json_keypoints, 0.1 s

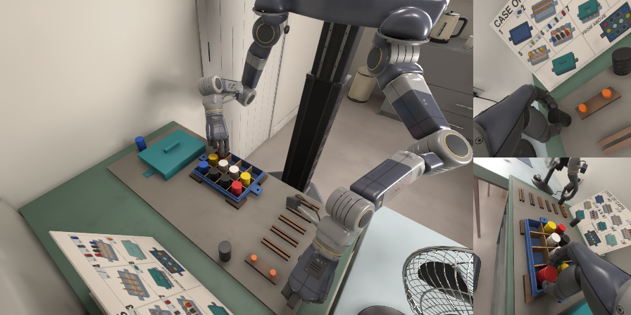R 413 -161 75, 1 0 -100, 61 79 1, 28, tips 15 24 124, 24 66 126, 7 67 125, -10 43 56, -22 42 51. L 664 282 71, 0 1 -100, -100 -1 0, 27, tips 15 -25 124, 24 -67 125, 6 -67 125, -10 -40 59, -21 -40 54. Base. Camera 888 269 656, -57 -43 -70, -62 79 2
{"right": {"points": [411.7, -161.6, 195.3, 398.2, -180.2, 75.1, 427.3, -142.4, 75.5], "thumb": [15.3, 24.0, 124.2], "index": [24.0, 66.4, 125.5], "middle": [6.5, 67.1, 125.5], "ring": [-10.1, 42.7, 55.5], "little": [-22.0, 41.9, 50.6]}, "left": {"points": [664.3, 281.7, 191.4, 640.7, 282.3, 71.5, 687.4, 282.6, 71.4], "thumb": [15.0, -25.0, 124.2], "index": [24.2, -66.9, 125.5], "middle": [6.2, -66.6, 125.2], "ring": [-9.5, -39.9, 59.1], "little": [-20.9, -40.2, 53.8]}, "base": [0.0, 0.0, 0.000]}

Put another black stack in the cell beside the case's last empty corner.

{"right": {"points": [411.7, -161.7, 195.0, 402.8, -174.2, 74.9, 422.7, -148.4, 75.2], "thumb": [16.0, 33.4, 122.5], "index": [22.9, 62.1, 124.6], "middle": [6.1, 61.7, 123.8], "ring": [-10.2, 42.9, 55.3], "little": [-21.4, 41.2, 51.2]}, "left": {"points": [664.4, 281.5, 191.3, 648.2, 282.2, 71.4, 679.9, 282.4, 71.3], "thumb": [16.0, -36.8, 121.2], "index": [23.4, -59.7, 123.5], "middle": [6.3, -60.5, 123.2], "ring": [-9.6, -40.8, 57.5], "little": [-21.1, -40.4, 51.5]}, "base": [0.1, 0.0, 0.000]}
